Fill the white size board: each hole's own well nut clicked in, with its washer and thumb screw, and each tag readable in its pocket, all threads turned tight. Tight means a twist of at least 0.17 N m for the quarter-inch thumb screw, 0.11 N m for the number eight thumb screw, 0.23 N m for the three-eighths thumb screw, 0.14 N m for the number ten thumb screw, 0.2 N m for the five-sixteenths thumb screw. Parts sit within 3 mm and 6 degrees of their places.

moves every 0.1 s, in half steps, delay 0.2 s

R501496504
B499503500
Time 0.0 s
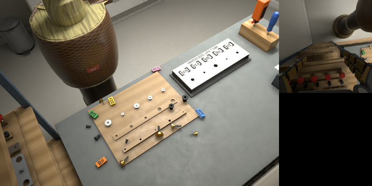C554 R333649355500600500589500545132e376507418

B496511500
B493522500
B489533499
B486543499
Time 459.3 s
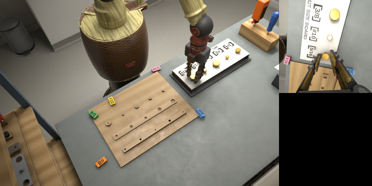C554 R540701413500600500580500439035e489552458

R496496501500382500500
R496496501500380500500
R498496500500380500500
R498498500500382500500
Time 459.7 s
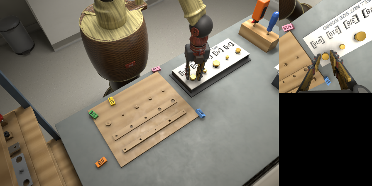C554 R540701413500600500598500517035e489552458

R498498500500382500500
R498496500500382498500
R496496503500382498500
R496496503500382500500
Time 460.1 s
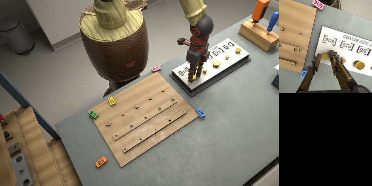C554 R540702412500600500554500584035e489552458

R498496500500382500500
R500496500500382500500
R498498500500382500500
R496498503500382498500
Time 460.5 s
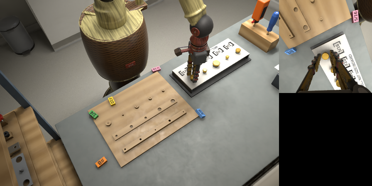C554 R540701413500600500475500597035e489552458

R496496501500382498500
R496496501500382498500
R498496500500382500500
R498496502500382500500
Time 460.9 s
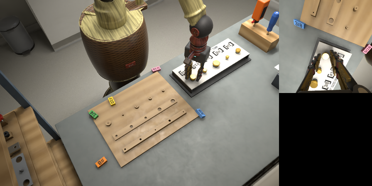C554 R540702413500600500412500547035e489552458

R498496500500380500500
R496496501500388498465
R496498501500420498500
R496498503500458500500
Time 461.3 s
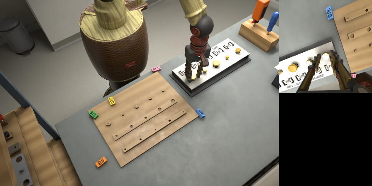C554 R540701413500600500406500467035e489552458

R498498502500486500500
hold
hold
R498498500500546500500
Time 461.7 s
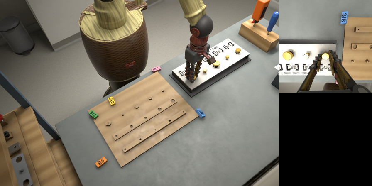C554 R540702413500600500418500442027e489552458

R498498500500592500500
R498498500500616500500
R498498500500618500500
R498498500500618500500
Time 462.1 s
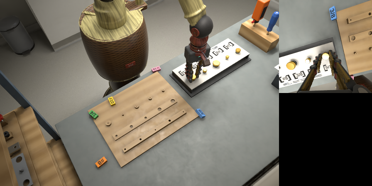C554 R540702413500600500402500478026e489552458

R498498500500618500500
R498498500500618500500
R498498500500618502500
R498496500500618502500
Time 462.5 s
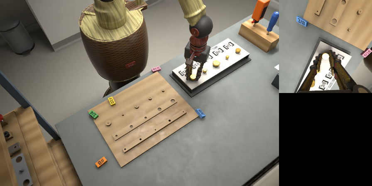C554 R540702413501600500418500557026e489552458

R498496502500620502500
R496496503500620500500
R496496503500618500500
R496496503500618500500
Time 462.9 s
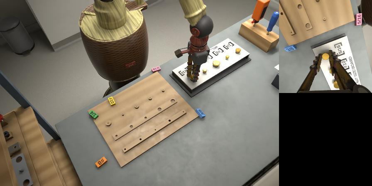C554 R540702412500600500486500599026e489552458

R498496502500618500500
R498496502500620500500
R498496502500620500500
R498496502500618500500
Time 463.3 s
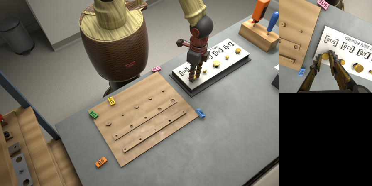C554 R540702412500600500563500578026e489552458

R499496504500618500500
R499496504500618500500
R499496504500618500500
R501496504500618500500
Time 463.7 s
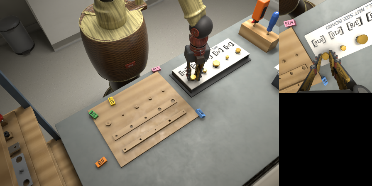C554 R540702412500600500600500506026e489552458

R500496502500620500500
R500496502502620500500
R500496502502618500500
R500496502500618500500
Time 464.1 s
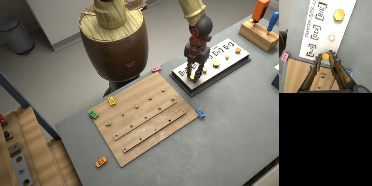C554 R540702412500600500572500431026e489552458

R500496502500618500500
R500496502500618500500
R500496502500612500510
R500496502500580500509
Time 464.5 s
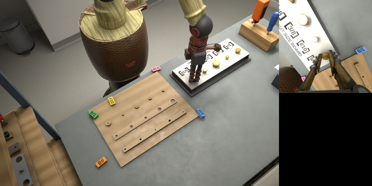C554 R540702413500600500498500400026e489552458

R500496500500544500500
Re510494486
R498496500500496498500
R496496501500454498500
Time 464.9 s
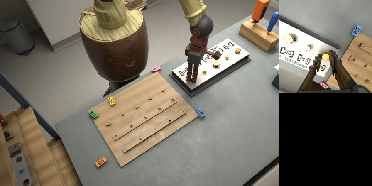C554 R540702413500600500451500413031e489552458

R496496501500412500500
R496496503500386500500
R498498502500382500500
R498496500502382500500
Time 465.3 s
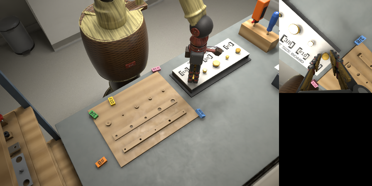C554 R540702412500600500489500401035e490551457

R498496500502382500500
R496496501500382498500
R496498503500382498500
R496496503500382498500
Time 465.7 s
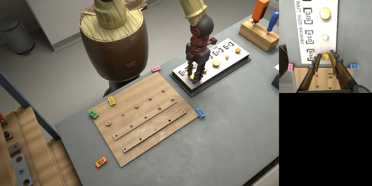C554 R540702412500600500565500424035e490552457

R498496500500380500500
R498496500500380500500
R498498500500382500500
R496498501500382500500
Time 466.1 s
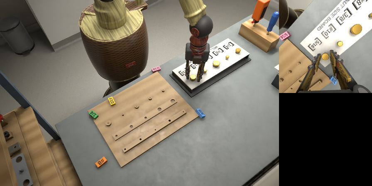C554 R540702413500600500600500497035e489551457

R496496501500382500500
R496496501500382498500
R498496500500382498500
R496496501500382500500
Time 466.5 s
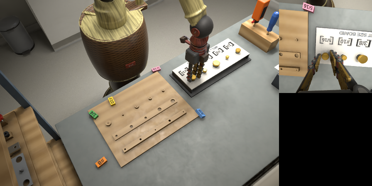C554 R540702413500600500570500572035e490552457

R498496500500382500500
R498498502500382500500
R498498502500382498500
R498496500500382498500
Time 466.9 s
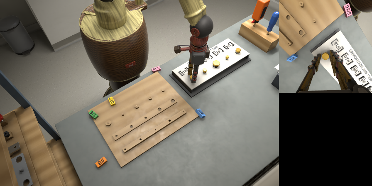C554 R540702413500600500495500600035e489552457

R496496501500382500500
R496496501500380500500
R498496502500380500500
R498496500500382498500
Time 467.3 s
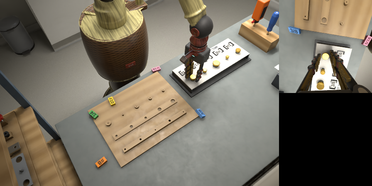C554 R540702413500600500423500564035e489552457

R498496500500382498500
R496496501500382498500
R498496500500388500465
R498498502500422500500
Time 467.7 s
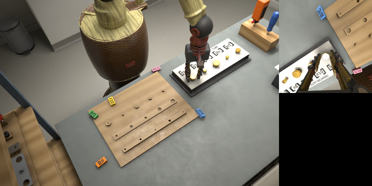C554 R540702413500600500401500487035e489552457

R498498502500458500500
hold
R496498501
hold
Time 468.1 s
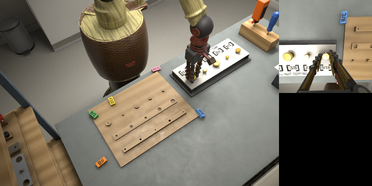C554 R540702413500600500418500442027e490552457

hold
R498498500500546500500
R498498500500592500500
R498498500500618500500
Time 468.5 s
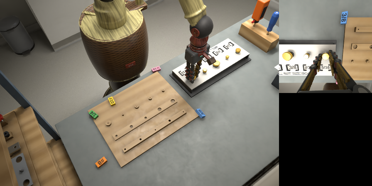C554 R540702413500600500417500444026e490552457

R498498500500618500500
R498498500500618500500
R498498502500620500500
R498498502500620500500
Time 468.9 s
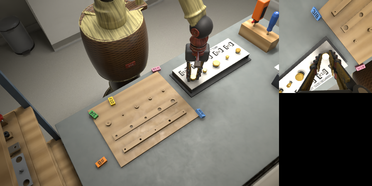C554 R540702413500600500402500520026e489552457

R498496502500620500500
R498496502500620502500
R498496502500620502500
R498496502500620500500
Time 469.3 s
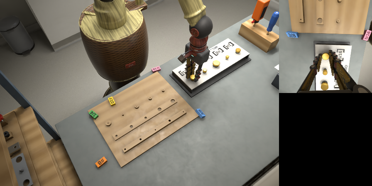C554 R540702412501600500449500586026e489552457

R498496502500620500500
R498496502500620500500
R498496502500620500500
R498496502500622498500
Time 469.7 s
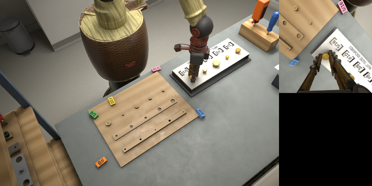C554 R540702412500600500528500596026e490552457

R498496502500622498500
R500496502500622500500
R498496502500622500500
R498496502500622500500
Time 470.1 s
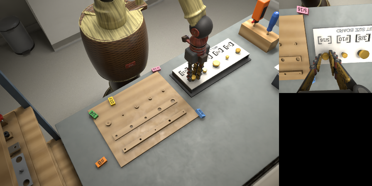C554 R540702412500600500590500544027e489552457

R498496502500622500500
R500496502500622500500
R500496502500622500500
R498496500500624498500
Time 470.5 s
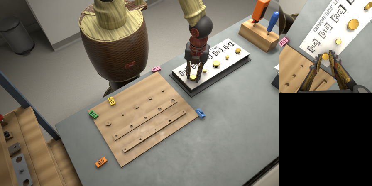C554 R540702413500600500593500463027e489552457

R498496500500622500500
R498496502500622500500
R498496502500622500500
R498496502502622500500
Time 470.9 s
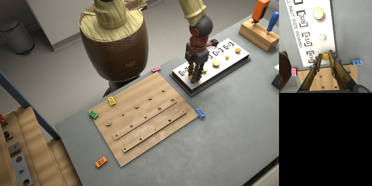C554 R540702413500600500535500406027e489552457

R498496502502614500500
R498496502500576500500
R498496502500532500510
R498496502500508500509
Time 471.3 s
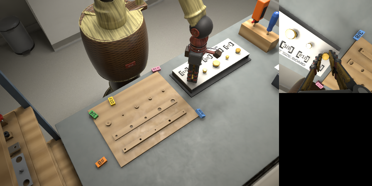C554 R540702412500600500458500409027e489552457

hold
hold
hold
hold
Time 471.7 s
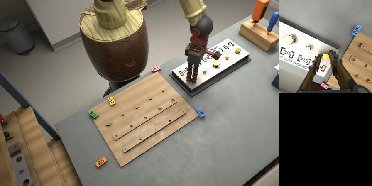C554 R540702413500600500452500412034e489552458

hold
hold
R496494501
R496490501
R496484501
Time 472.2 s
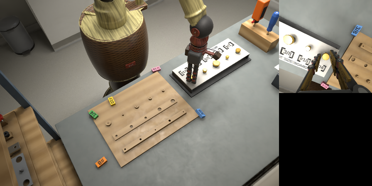C554 R540702413500600500452500412035e489552457

R498482500500498500519
R497478496500496502500
R498474490499492504500
R500472478497486507500
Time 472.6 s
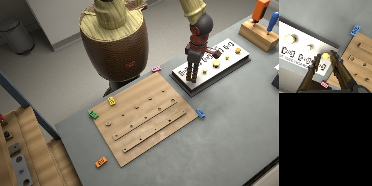C554 R540700412500600500452500412035e488551458

R500474467494476513500
R502480455493468517500
R503488445492460522500
R503498437493454528500
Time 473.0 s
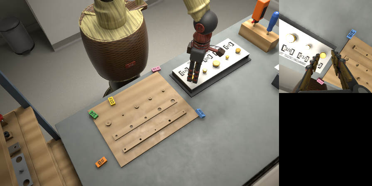C554 R540695408495600498461496408049e489550458

R504504430493452530500
R504514428495450531500
R502520429498450533500
R502526431498452535500
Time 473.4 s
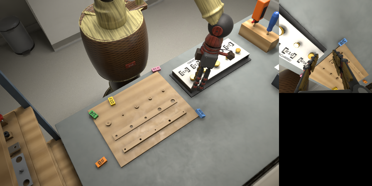C554 R542695396480597489491487401054e496556453

R503526435500454533500
R502528443501460528500
R500526453500468524500
R498522466499476518500
